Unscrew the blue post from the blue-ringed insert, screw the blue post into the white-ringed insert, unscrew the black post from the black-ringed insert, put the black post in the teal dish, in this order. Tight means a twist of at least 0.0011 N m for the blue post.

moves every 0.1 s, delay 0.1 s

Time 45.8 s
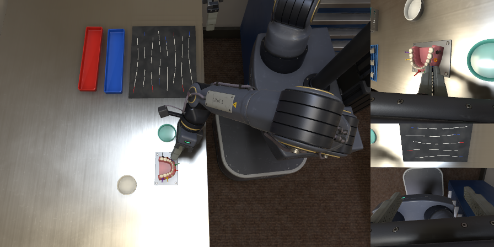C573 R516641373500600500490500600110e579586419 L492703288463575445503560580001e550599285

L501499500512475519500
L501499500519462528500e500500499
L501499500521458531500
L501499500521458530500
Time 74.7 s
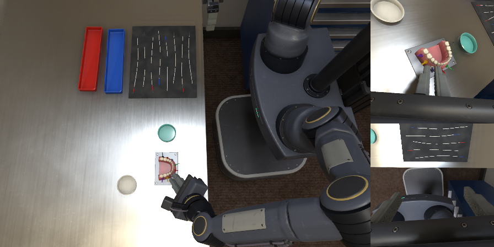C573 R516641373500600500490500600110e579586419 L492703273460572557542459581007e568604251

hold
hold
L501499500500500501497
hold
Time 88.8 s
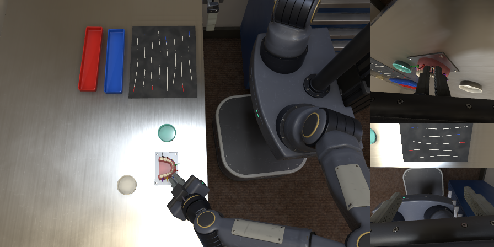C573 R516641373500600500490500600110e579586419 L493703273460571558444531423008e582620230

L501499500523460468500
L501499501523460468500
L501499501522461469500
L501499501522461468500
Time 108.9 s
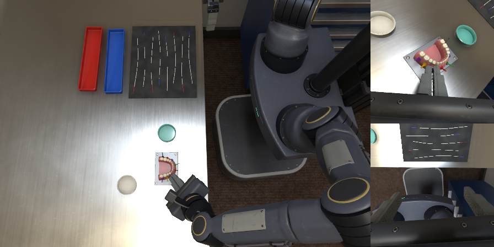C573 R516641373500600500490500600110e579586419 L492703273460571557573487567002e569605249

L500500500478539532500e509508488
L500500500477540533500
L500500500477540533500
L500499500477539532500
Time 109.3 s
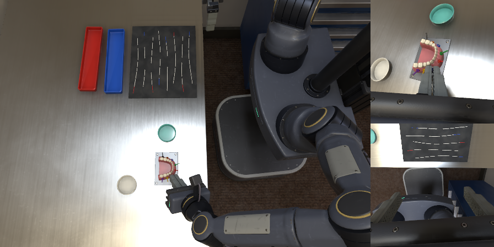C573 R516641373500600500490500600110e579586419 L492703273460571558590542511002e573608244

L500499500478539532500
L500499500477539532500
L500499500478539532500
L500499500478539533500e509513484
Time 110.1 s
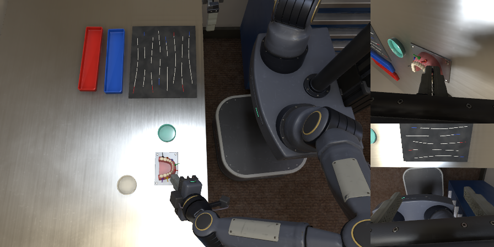C573 R516641373500600500490500600110e579586419 L492703273460571558476553419002e579616233

L500499501478540532500
L500499501478540532500
L500499501478539532500
L501499501478539533500
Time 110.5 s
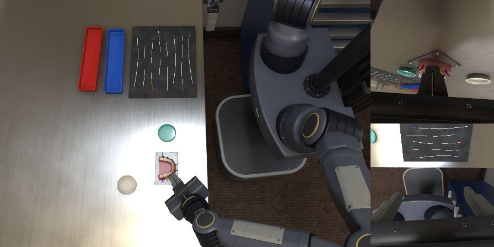C573 R516641373500600500490500600110e579586419 L492703273461571558419503442002e582623228

L501500501478539532500
L500500500478539532500
L500500500478539532500
L500499501478540533500
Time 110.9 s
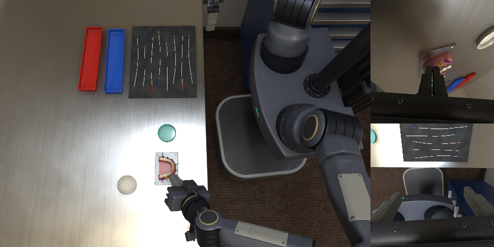C573 R516641373500600500490500600110e579586419 L492703273460571558413450502002e586631222

L500499501478539532500
L501499501484528523500
L501499501493511510500
hold
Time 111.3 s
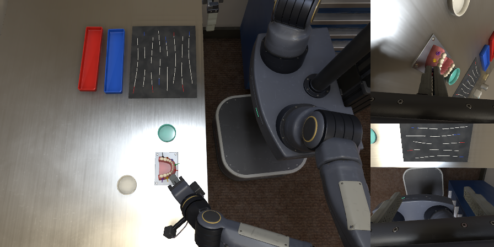C573 R516641373500600500490500600110e579586419 L492703273460572558456430557002e588641218

L501499501500500500500
R501500501500500500460 L501499501500500500510
R498505493498502499460 L501499501500500500507
R493513483494505497460
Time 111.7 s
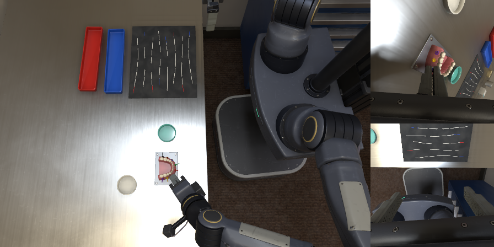C573 R516641373500600500490500600110e579586419 L492703273460571557459430559002e589641218

R488520473491508496500
R485525467490509495460
R482528463489511495460
R480530460488511495460
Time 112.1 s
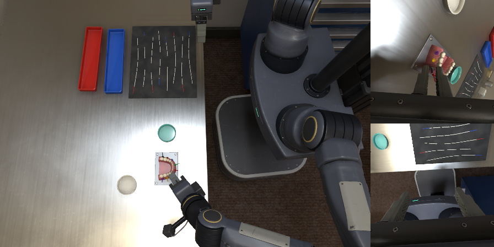C573 R511649362506599489501511599072e573585411 L492703273460572557459430559012e588641218

R480530460487511494460 L502497499
R480530460487511494460 L504493496
R479529460488511495460 L507487492
R479529459488511495472 L508481490
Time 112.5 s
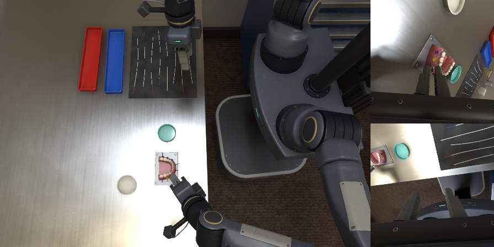C573 R502662345511595471519527594037e561587400 L493702272460572557459430558008e590641218

R480531458487512494500 L510474488
R480530459487512494500 L510468488
R481531459487512494500 L509462490
R483531459486512494500 L506459493
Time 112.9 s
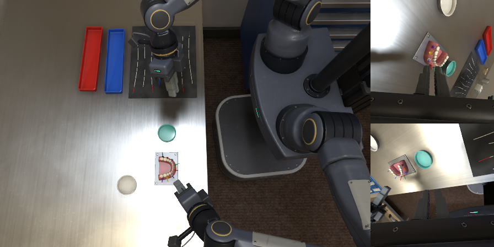C573 R492676327513587453537540584009e548593390 L496692266460572557459430558008e596636220

R485531459486513494500 L505460495
R487530459486513494500e472524486 L505465495
R491528463487512494500e475524488 L504477496
R494525468488511495500 L502490499
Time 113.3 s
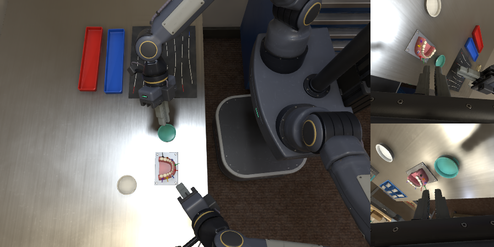C573 R485689309511575435555550567009e535603383 L499676263460572557459430559008e600629223

R497520474490509496500
R500514480494505498500
R502508488497503499500
R501503496498501500500
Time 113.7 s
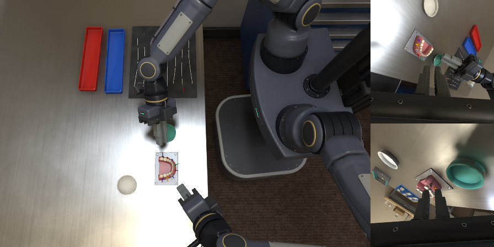C573 R483699297507565425566553552009e527611381 L499673263460572557459430559008e601629223

R501500501
hold
hold
hold
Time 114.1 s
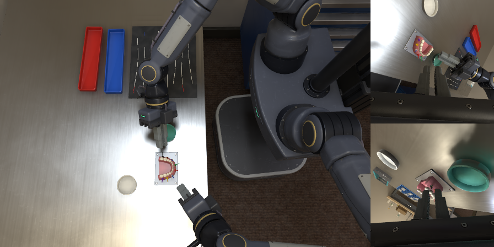C573 R484700296506564424567554551009e526612381 L499673263460571557459430558008e601629223

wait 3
R501502496
R501506492
R501508491 L501499501
R501507493
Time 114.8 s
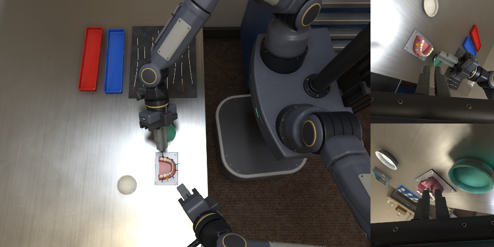C573 R484701294506564424567554551009e525613379 L499673263460571557459430558008e601629223

R501505494
R501502496
hold
R501500501
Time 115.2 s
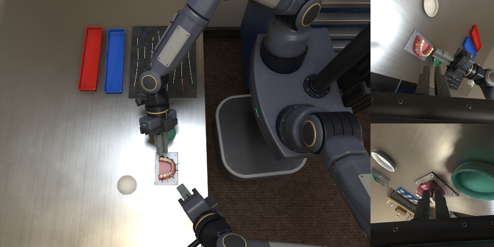C573 R484703291506564424567554551009e524615377 L499673263460571557459430558008e601629223

R501500501
hold
R501499501500500500497
hold
hold
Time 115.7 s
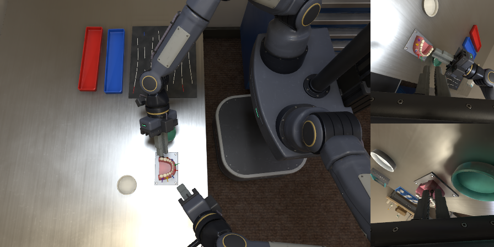C573 R484704291506564424567554551009e524615377 L499673263460571557459430558008e601629223

R501499501500500500497
hold
hold
R501499501500497503497
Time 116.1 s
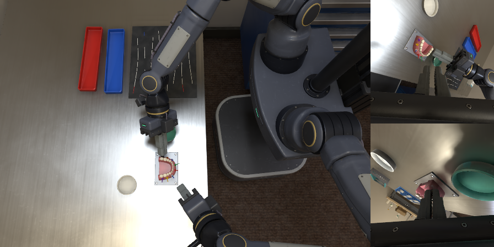C573 R484704291506564424567554551002e524615377 L499673263460571557459430558008e601629223

R501499501498486517500
R501499501497473532500
R501499501497467539500
R501499501497466540500
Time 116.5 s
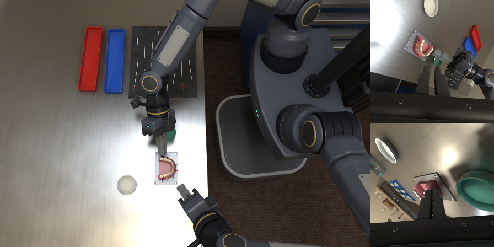C573 R484704291506564424540568561001e523616379 L499673263460571557459430558008e601629223

R501499501496466540500
R501499501496465541500
R501499501496466540500
R501499500496467540500e493507510
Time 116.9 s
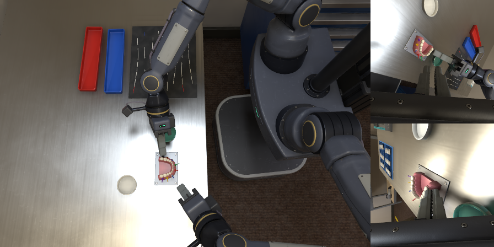C573 R484704291506564424464573558001e519619385 L499673263460571557459430558008e601629223

R501499500496467540500
R501499500497466540500
R501499501497465541500
R501499501496466540500
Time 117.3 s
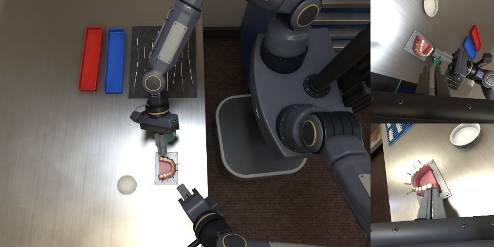C573 R484704291506564424409535522002e516622390 L499673263460571557459430558008e601629223

R501499500496466540500
R501499500496466540500
R501499500496466541500
R501499500496466540500
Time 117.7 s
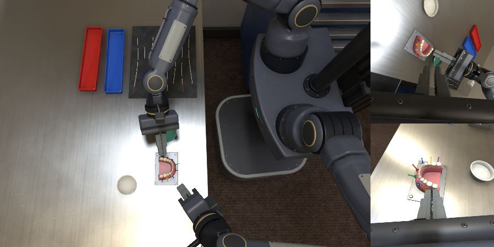C573 R484704291506565424407477472002e513627395 L499673263460571557459430558008e601629223

R501499500496466540500
R501499500496466540500
R501499501496466540500
R501499501496468538500
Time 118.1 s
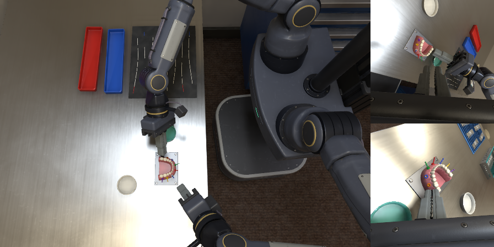C573 R484704291506565424459432439002e510633400 L499673263460571557459430558008e601629223

R501499500497481523500
hold
R501499500500499501500
hold
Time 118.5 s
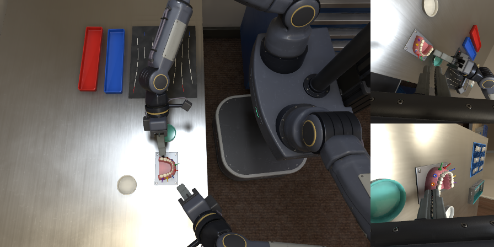C573 R484704291506564424506423436002e509637403 L499673263460571557459430558008e601629223

hold
R501499501499500500510
R501499501499500500507
hold
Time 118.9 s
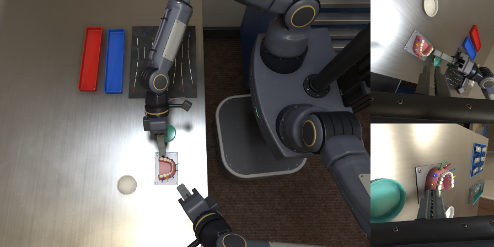C573 R484704291506564424506424436002e509637403 L499673263460571557459430558008e601629223

hold
R501500501500503497500
R501500501502515482500e503492493
R501499501503528466500
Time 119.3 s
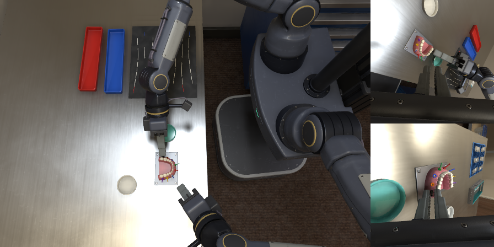C573 R484704291506564423504423436007e509637403 L499673263460571557459430558008e601629223

R501498501503534460500
R501499501504536458500
R501499501504536457500
R501499501503535458500
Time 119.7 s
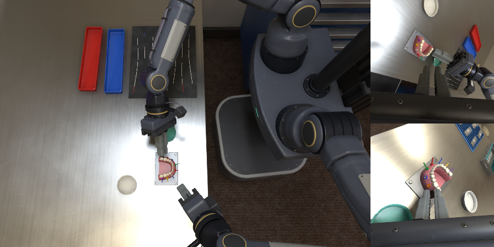C573 R484704291506564424437443447007e511631399 L499673263460571557459430558008e601629223

R500499501503536458500
R501499501504535458500e509485484
R501499501504535458500
R501499501503535459500
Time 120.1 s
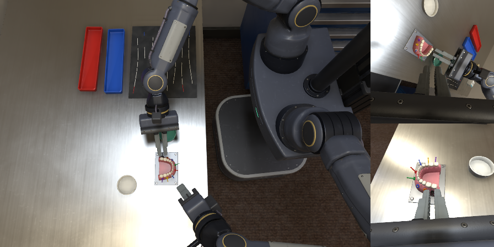C573 R484704291507564424400500491007e514625394 L499673263460572557459430558008e601629223

R501499501503535458500
R501500501504535458500
R501499501504536457500
R501499501503536458500
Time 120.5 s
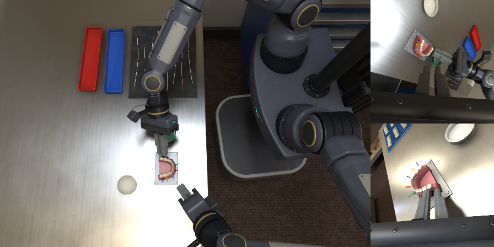C573 R484704291506564424427555540007e518621388 L499673263460571557459430558008e601629223

R500499501503536458500
R501499501504535458500
R501499501504535458500
R501499501503536457500
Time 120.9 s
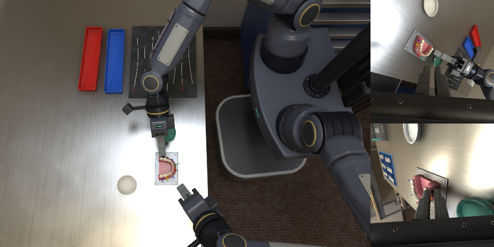C573 R484704291506564424500576564007e521617382 L499673263460571557459430558008e601629223

R501499501503535458500
R501500501504535459500
R501500501504535459500
R501499501503535459500
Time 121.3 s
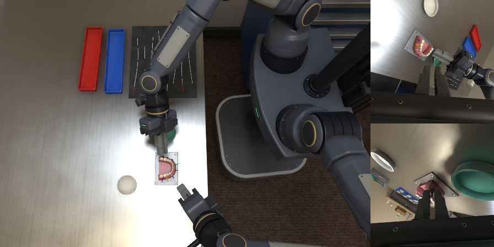C573 R484704291506565424574548547007e525615376 L499673263460571557459430558008e601629223

R500499501503535459500e508498485
R501499501503535458500
R501499501504536457500
R500499501504535459500
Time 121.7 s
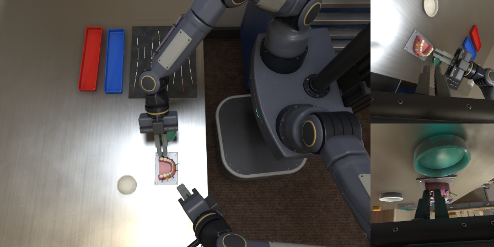C573 R484704291507564424599489500007e528614371 L499673263460571557459430558008e601629223

R501499501503536459500
R501500501503534460500
R501500501502522474500
hold
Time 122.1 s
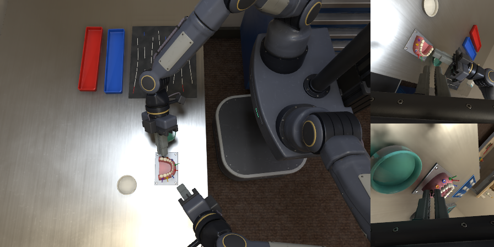C573 R484704291506564424564438454007e530614367 L499673263460571557459430558008e601629223

R501499501500501499500
hold
R501499501500500500497
hold
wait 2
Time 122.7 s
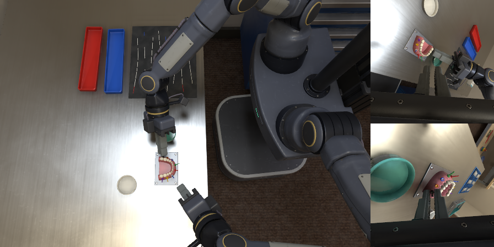C573 R484704291506564424555434449007e530614366 L499673263460571557459430558008e601629223

R501499501500500501497
hold
R501499501499497503500
R501499501498485517500
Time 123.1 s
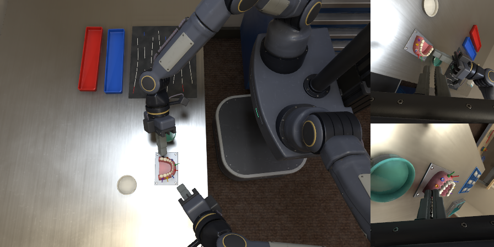C573 R484704291506565424555434449002e531613366 L499673263460571557459430558008e601629223

R501499501497472533500
R501499501497466541500e496501506
R501499501496465541500
R501498500496464542500
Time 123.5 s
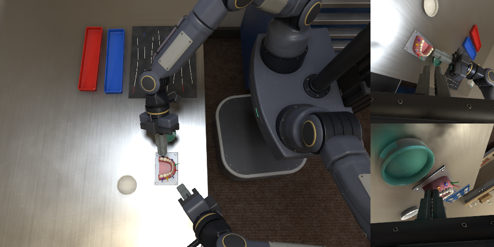C573 R484704291506565424590463476002e529614369 L499673263460571557459430558008e601629223

R501498500496464542500
R501498500496465542500
R501499501496464543500
R501499501496464543500
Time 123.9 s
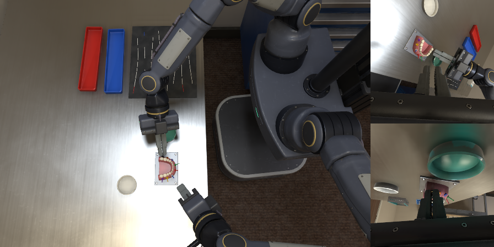C573 R484704291506565424593523527002e526614374 L499673263460571557459430558008e601629223

R501499501496464541500
R502499501496464541500
R502499501496465542500e493504510
R502499501496465542500
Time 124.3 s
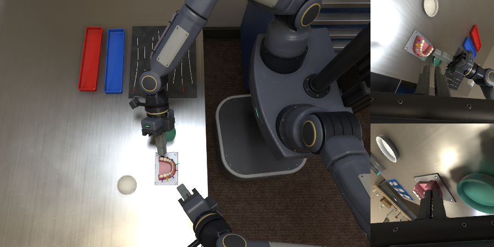C573 R484704291506564424537570562002e523616380 L499673263460571557459430558008e601629223

R502499501497464542500
R502499501497464542500
R502499501496464542500
R501499501496465541500
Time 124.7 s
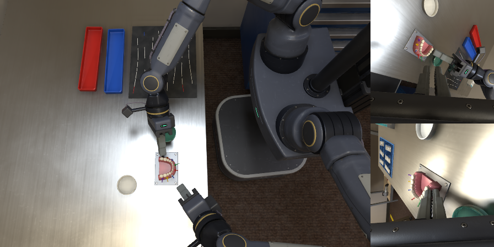C573 R484704291506564424457571556002e520618385 L499673263460571557459430558008e601628223

R501499501496464542500
R501499501497464542500
R501499501496464543500
R501499501496464543500
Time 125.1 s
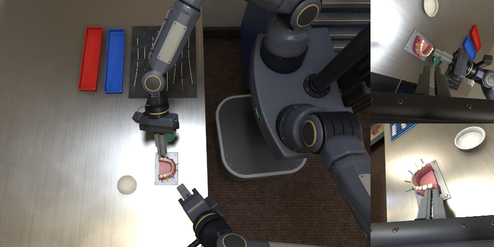C573 R484704291507564424405528515002e516622391 L499673263460571557459430558008e601628223

R501499501496465542500
R501499501496465542500
R501499501496464542500
R501499501496464542500
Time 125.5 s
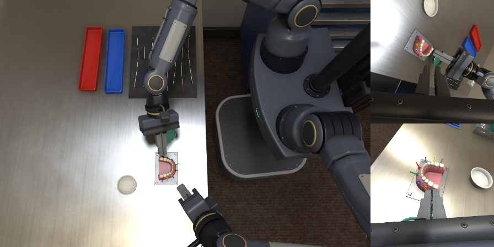C573 R484704291506564424413466464002e513628396 L499673263460571557459430558008e601628223

R501499500496465542500
R501499500496465542500e495513508
R501499501496466540500
R501498501497479525500
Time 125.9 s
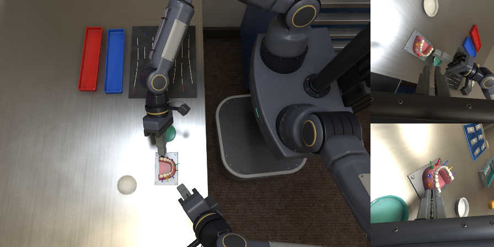C573 R484704291506565424476427436002e510633401 L499673263460571557459430558008e601629223

R501498502499493508500
hold
R501498502500500500500
hold
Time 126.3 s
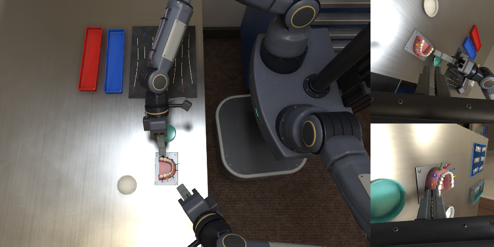C573 R484704291506565424505424436002e509636402 L499673263460571557459430558008e601629223

hold
R501498502500500500510
R501498502500500500507
hold
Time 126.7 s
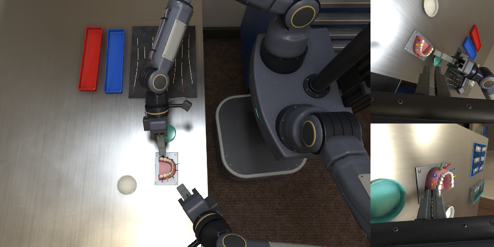C573 R484704291506565424506424436002e509636402 L499673263460571557459430558008e601629223

hold
hold
hold
R501500501500508490500
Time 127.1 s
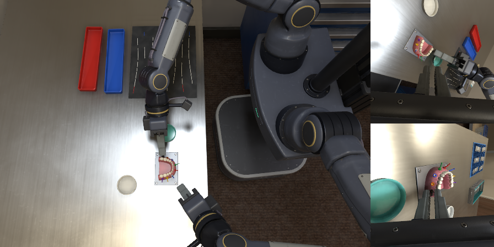C573 R484703291506565424506424436007e509635403 L499673263460571557459430558008e601629223

R501500501502522474500
R501499501503532463500
R501498500503535458500
R501499501503535458500
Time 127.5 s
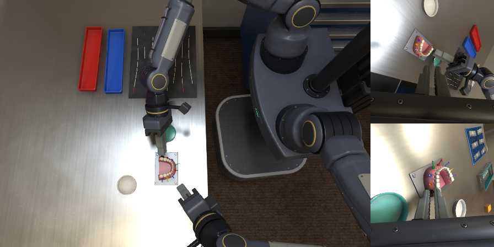C573 R484703291506564424464430438007e511632401 L499673263460571557459430558008e601629223

R501500501504535458500
R501499501504535458500
R501499501503535459500
R500499501504536458500
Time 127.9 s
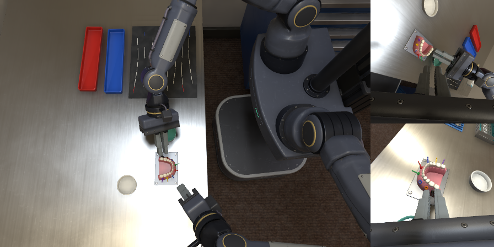C573 R484703291507564424407476472007e513627396 L499673263460571557459430558008e601629223

R500499501504535458500e509487483
R501499501503534459500
R501500501503535459500
R501499501504535458500
